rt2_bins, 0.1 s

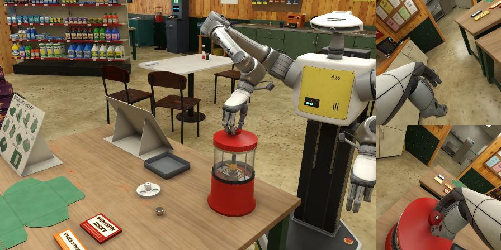R 589 -166 327, 0 0 -100, 99 -14 0, 32, tips 14 25 134, 26 73 135, 7 73 135, -11 44 69. L 599 273 204, 0 0 -100, -98 -17 0, 56, tips 13 -15 134, 26 -87 135, 7 -87 135, -11 -43 72. Base. Camera 1569 411 794, -72 -59 -37, -64 77 0

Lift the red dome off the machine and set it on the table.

0 128 127 135 128 128 128 214 128 128 128 128 126 127 127 126 127 128 128 127 128 128 128 128 128 128 117 128 128 128 128 128 128 128 128 128 128 128 128 128 128 128
